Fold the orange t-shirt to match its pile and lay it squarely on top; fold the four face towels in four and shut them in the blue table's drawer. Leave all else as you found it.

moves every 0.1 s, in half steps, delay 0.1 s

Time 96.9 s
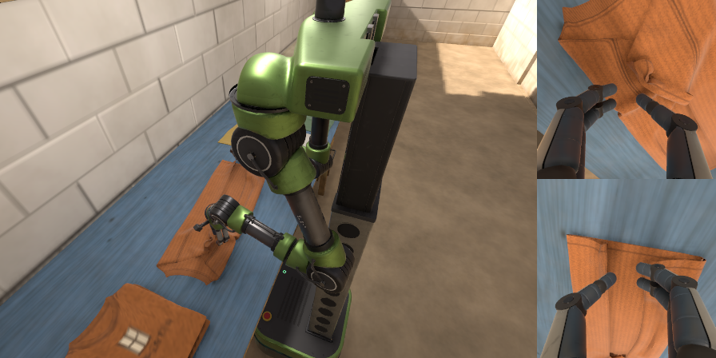C542 R464707532485599505599515499027t500477646i512521647m488521647e548671468 L449705409488599504444490582026t500522645i512479647m488479646e538661349

R457432475510472512500 L430434523499526518500
R457430475510472514500 L430436523499526520500
R459432475512472514500 L430436523501526520500
R459430475512472514500 L430434523501526520500
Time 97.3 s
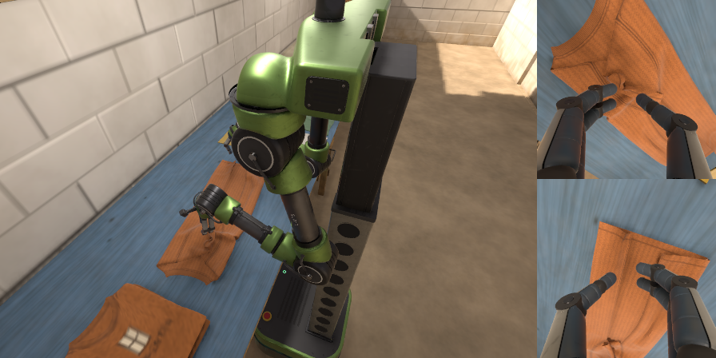C542 R457695527477597508596522517027t500477646i512521647m488521647e546671470 L437693413478597507459485590026t500522645i512479647m488479646e528666357

R459430475512472514500 L430434523501526518500
R459430475510472514500 L430434523501526518500
R459430477510472514500 L430436523501526518500
R459432475510472514500 L430436523501526520500
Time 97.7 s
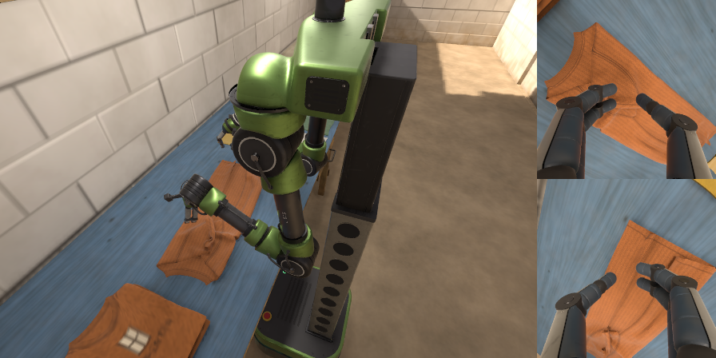C542 R449682523467594510590528534027t500477646i512521647m488521647e542671474 L424682418469594511476481595026t500522645i512479647m488479646e515670364

R461434478510474514500 L434440522499524518500
R474454484509482509500 L453456515500518514500
hold
hold
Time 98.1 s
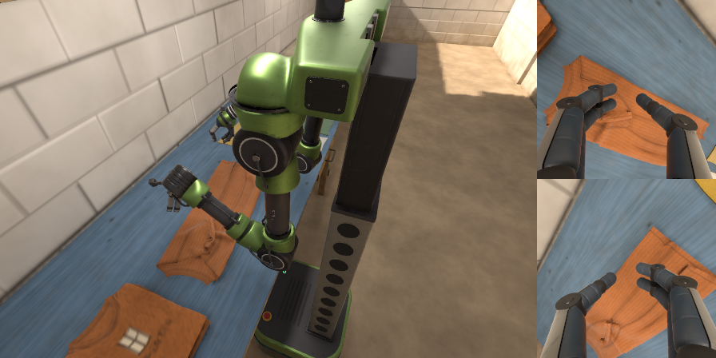C542 R443672520460591511582531548027t500477646i512521647m488521647e538671477 L413672421461591516491479597026t500522645i512479647m488479646e505671369

hold
hold
hold
R500494500e500492500 L500494500e500492500
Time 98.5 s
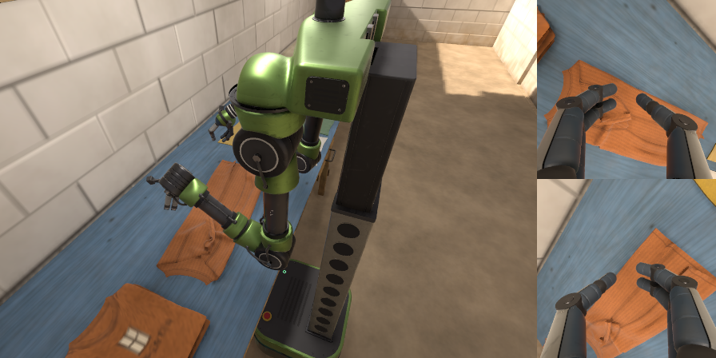C542 R443672520459591511582531548027t500477646i512521647m488521647e538671477 L413672421461591516491479597026t500522645i512479647m488479646e505671369

R500480500e500478500 L500480500e500478500
R500462498e500460500 L502462500e500462500
R502446498e498450502 L502448498e498452502
R502438498e495448505 L502438498e493448503
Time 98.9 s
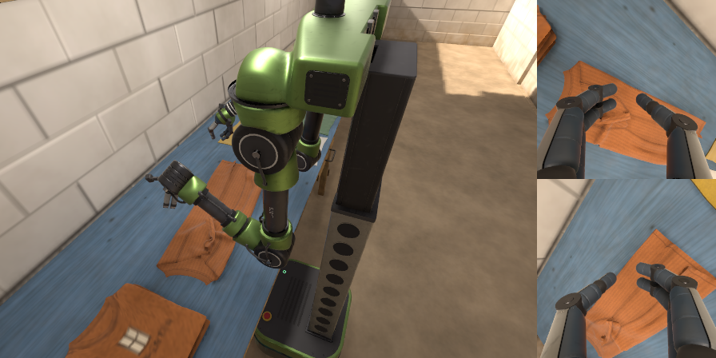C542 R443667520459591511582531548027t500477646i512521647m488521647e538665477 L413667421461591516491479597026t500522645i512479647m488479646e504666369

R502440500e495448503 L500440498e493448503
R502448500e498448502 L500446500e498448502
R502450500e500448502 L502450500e500448500
R502450498e500448500 L502452500e500448500
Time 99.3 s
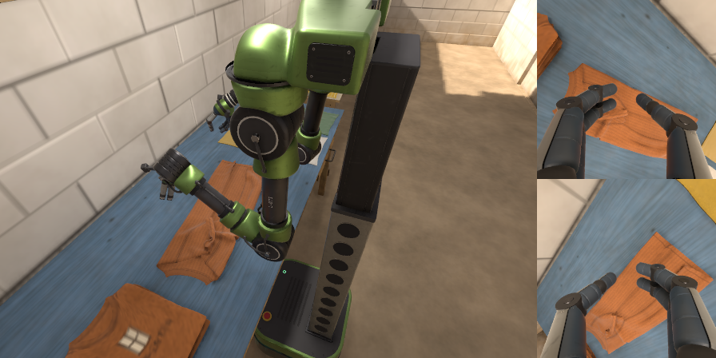C542 R443657520459591511582531548027t500477646i512521647m488521647e538656477 L413657421461591516491479597026t500522645i512479647m488479646e503657369

R500450498e500448500 L502450498e500448500
R500450498e500448500 L502450498e500448500
R500452500e500448500 L502452498e502448500
R502456500e502448498 L502456500e504448499
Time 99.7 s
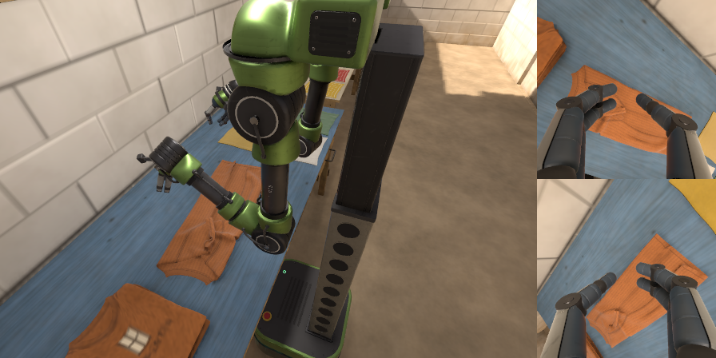C542 R443648520459591511582531548027t500477646i512521647m488521647e538647477 L413648421461591516491479597026t500522645i512479647m488479646e504648369

R502468500e507454495 L502468500e509452497
hold
L502496498
hold
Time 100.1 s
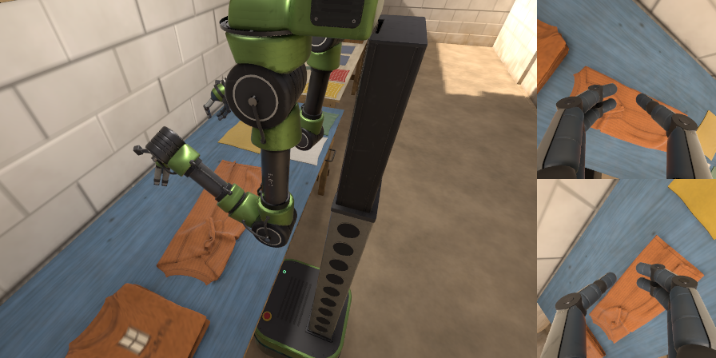C542 R443643520459591511582531548027t500477646i512521647m488521647e538641477 L413643421461591516491479597026t500522645i512479647m488479646e505641369

hold
hold
hold
R499510457499496496500t500496500i500505500m500505500 L493512493498502498500t500505500i500495499m500495500
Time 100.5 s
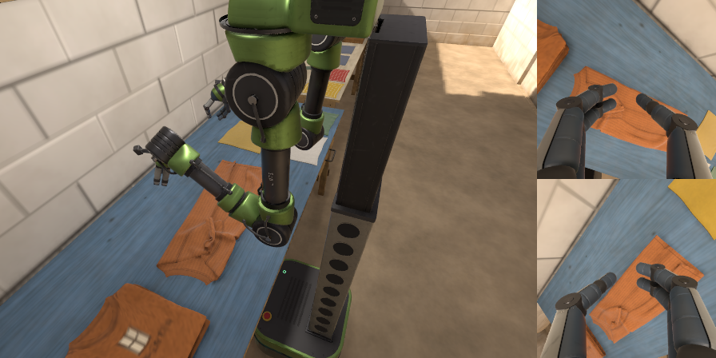C542 R443643520459591511582531548027t500477646i512521647m488521647e538641477 L413642421461591516491479597026t500522645i512479647m488479646e505642369

R497520415498492490500 L484524485495504495500
R498530384498488486500 L479534480493504493500i500496500
R500532381498488486500 L479534478493506493500
R505530387500488488500 L479534478493506493500
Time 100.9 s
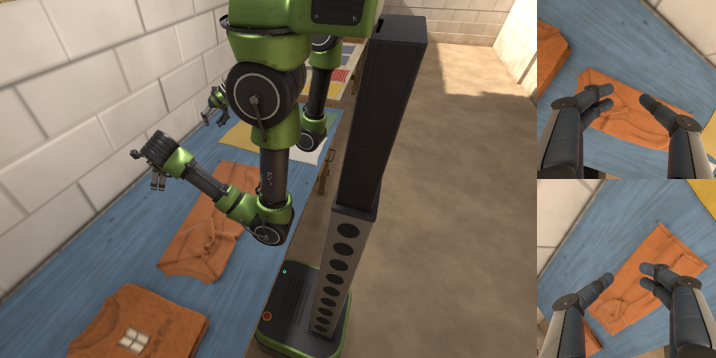C542 R442647504465593508581526552035t500473646i512526647m488526647e542642473 L410647419464592514493482598035t500527645i512474647m488474646e502642370

R509530394500488488500 L479534480493506493500
R512528399500488488500 L481534481493506493500
R511528403500488490500 L481534481493506493500
R513528407502488490500 L481534479495506493500
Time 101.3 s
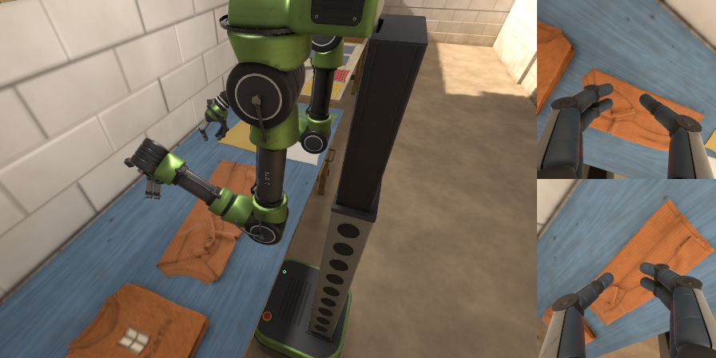C542 R444652486472596506579520558036t500473646i512526647m488526647e547642471 L406653415469594512496487599036t500527645i512474647m488474646e499642371

R516528409501486492500 L483534479495506493500
R516528413501486492500 L485534479495506493500
R517528418501486492500 L485532479495506493500
R516530422503488492500 L485532481495506493500
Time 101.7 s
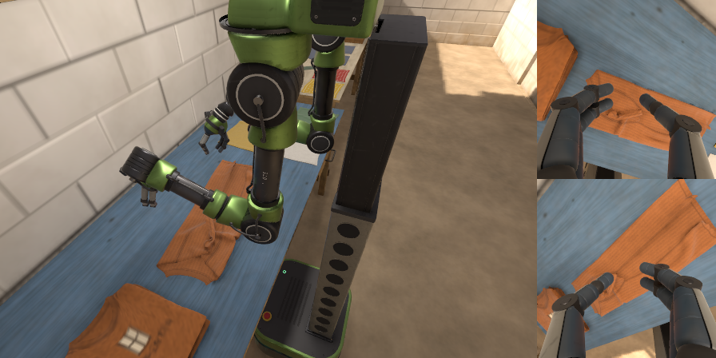C542 R446656471476597506575515564036t500473646i512526647m488526647e550641471 L403659412473596510499490599036t500527645i512474647m488474646e495641372

R516530424503488492500 L485532481495506493500
R516530426503488494500 L487532482497506495500
R515530428501486494500 L487532482497506495500
R515530429501486494500 L489534482497506493500
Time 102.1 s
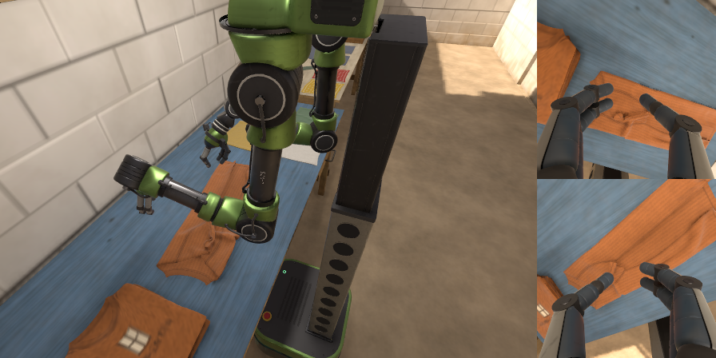C542 R449661458480598506571510570036t500473646i512526647m488526647e552641473 L401664408477597509503492600036t500527645i512474647m488474646e493641372

R515532431503486494500 L489532482497504493500
R513532433503486496500 L491532482497504493500
R513534433503486496500 L491532482497506495500
R512534435501486496500 L491534482497506495500
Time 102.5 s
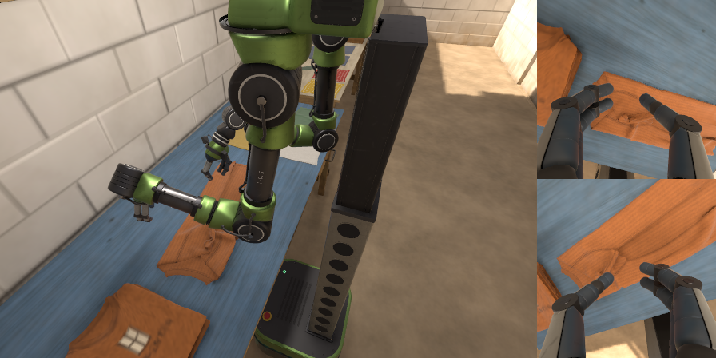C542 R451667446482598507565507576036t500473646i512526647m488526647e552641474 L399670405481598507505493600036t500527645i512474647m488474646e490641372

R512536435501486496500 L492534485497506495500
R512536437501486496500 L492534485497506493500
R510538437503486496500 L494534485
R508538436501486496500 L494534485499506494500
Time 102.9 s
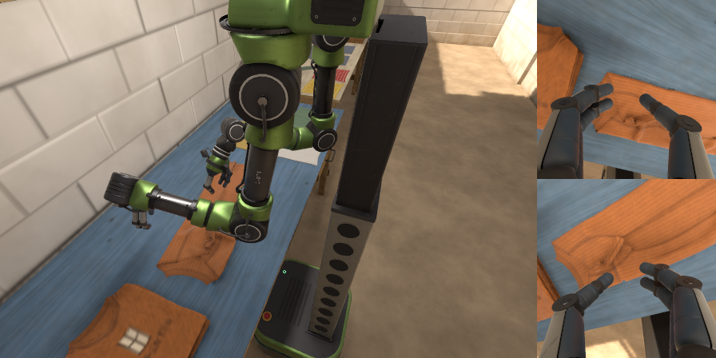C542 R453673435484598507558504581036t500473646i512526647m488526647e550641474 L397676403485599506509495599036t500527645i512474647m488474646e487641372

R508540436501486496500 L496534485499506496500
R508540438501486496500 L496534487499506496500
R508540438501486496500 L498536488497504495500
R505542440501486496500 L498536488497504495500
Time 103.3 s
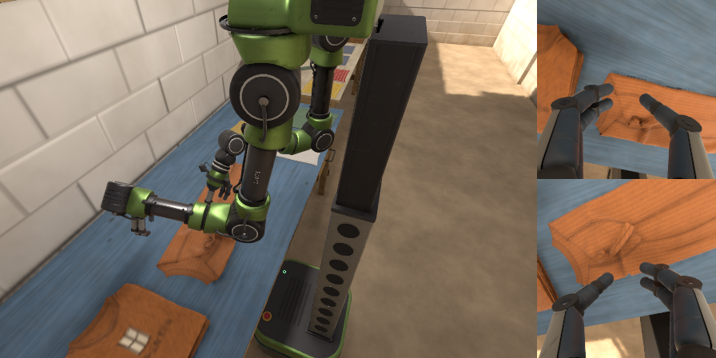C542 R454680424486599507551502586036t500473646i512526647m488526647e546642473 L396681400488599506512495599036t500527645i512474647m488474646e486640372

R505542440501486496500 L498536488499506496500
R503542440499486496500 L500536488499506496500
R503542440499486496500 L500536490499506496500
R501544439499486496500 L502536490497504495500
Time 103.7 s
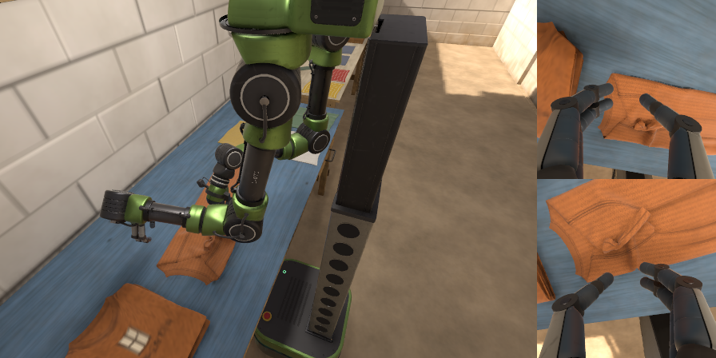C542 R454687413488599506544500590036t500473646i512526647m488526647e542642470 L396688398491599505515496599036t500527645i512474647m488474646e484640371

R501544439499486496500 L502536490497504495500
R499544441499488494500 L504536490497504495500
R499542441499488494500 L506538491499506496500
R497542441497488493500 L505538493499506496500
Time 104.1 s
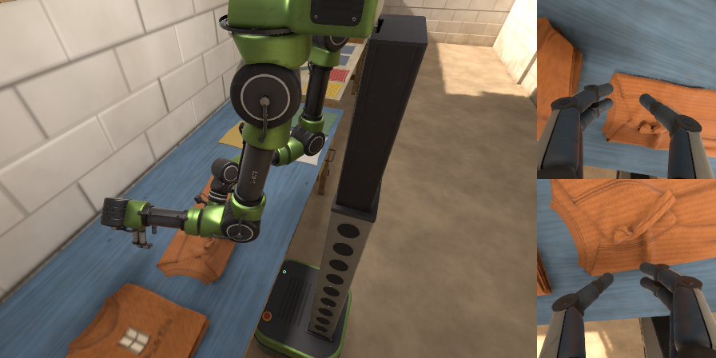C542 R454694403491599505537499593036t500473646i512526647m488526647e536641466 L396694396494600504518497598036t500527645i512474647m488474646e482640371

R497542441497488495500 L507538493499506496500
R495540444497490495500 L507538493497506495500
R493538444497490493500 L509538493497506495500
R490538446495490493500 L509540493497506495500
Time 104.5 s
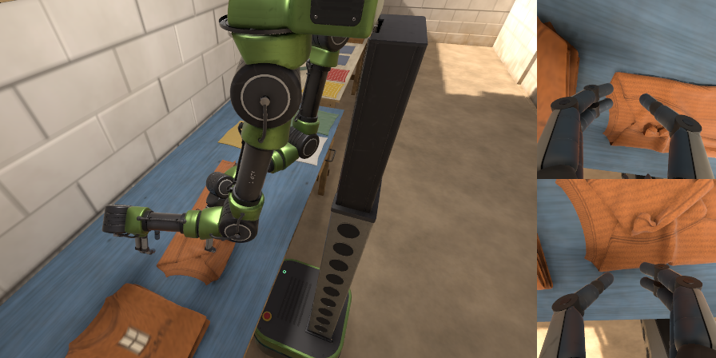C542 R453701393494600503531499595036t500473646i512526647m488526647e529640460 L397700395497600503521498598036t500527645i512474647m488474646e481639371

R490536446495492493500 L511540494497506495500
R488534448495492493500 L511542494496506497500
R487530451495494493500 L513538496496504497500
R491520468 L510528498
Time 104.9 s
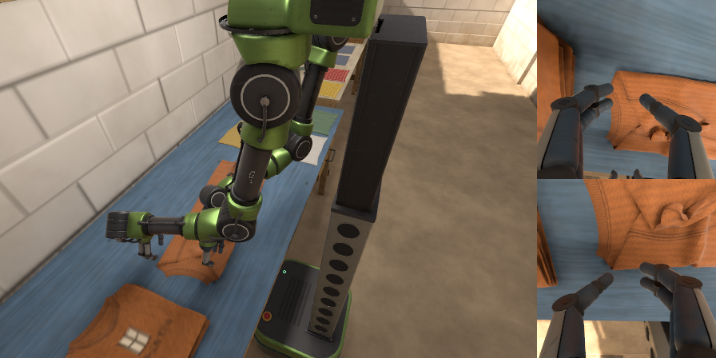C542 R451707383499600501526500597036t500473646i512526647m488526647e522637454 L399707394499600501525500597036t500527645i512474647m488474646e480639371

R496512485
R501504496 L504504501500502500500
hold
L502500500
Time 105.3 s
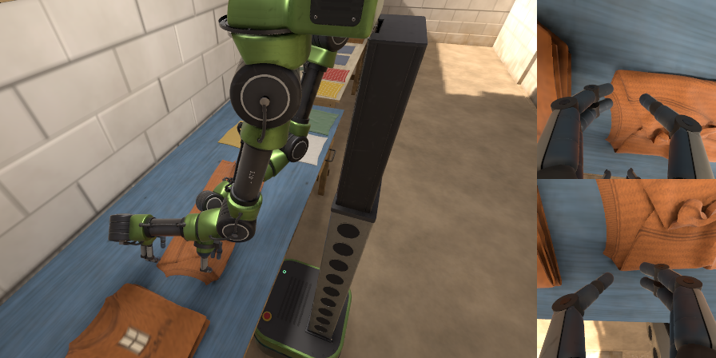C542 R450708381500600500526500597036t500473646i512526647m488526647e520636452 L399709394500600500525500597036t500527645i512474647m488474646e480639372

R499502504
R488502522500496500500 L502508500
R477504543500492500500 L502514502
R468504560500490500500 L502518502
